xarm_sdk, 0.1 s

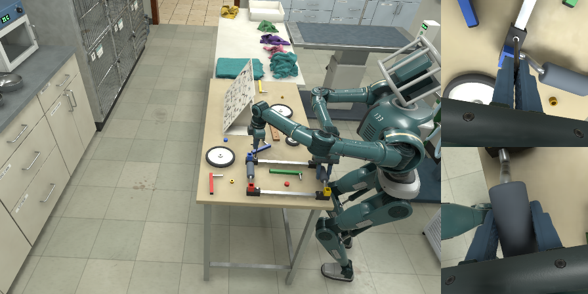R 274 184 862, -10 41 -91, 97 23 0, 35. L 607 156 937, -1 0 -100, -38 92 0, 4. Base. Camera 489 1268 1882, 19 -73 -66, -96 -28 4
right.set_servo_cartesian([274.2, 183.8, 862.0, -179.8, -24.9, 103.5])
right.set_gripper_position(273)
left.set_servo_cartesian([606.9, 156.2, 936.6, -179.9, -0.6, -157.5])
left.set_gripper_position(33)
base.move(0.0, 0.0, 0.0)

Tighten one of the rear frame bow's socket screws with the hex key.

right.set_servo_cartesian([274.2, 183.8, 862.0, -179.9, -24.9, 103.5])
right.set_gripper_position(0)
left.set_servo_cartesian([606.9, 156.3, 941.7, -180.0, -0.6, -156.7])
left.set_gripper_position(0)
